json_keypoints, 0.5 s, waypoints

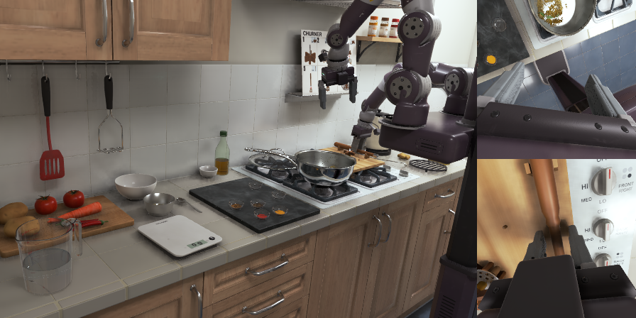R 587 -404 81, 16 0 -99, -1 -100 0, 38. L 318 158 393, 9 -32 -94, -49 -84 23, 94. Base. Camera -563 1348 603, 72 -63 -29, -64 -77 6
{"right": {"points": [567.1, -403.8, 199.3, 587.0, -374.8, 81.1, 586.7, -432.4, 80.9]}, "left": {"points": [306.8, 196.2, 506.1, 290.1, 110.3, 406.1, 346.3, 205.8, 379.6]}, "base": [0.0, 0.0, 0.000]}

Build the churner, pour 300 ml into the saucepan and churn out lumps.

{"right": {"points": [567.5, -404.0, 199.2, 587.4, -390.5, 80.9, 587.2, -417.1, 80.8]}, "left": {"points": [307.0, 196.0, 506.0, 290.4, 110.1, 406.0, 346.6, 205.6, 379.5]}, "base": [0.1, 0.0, 0.000]}
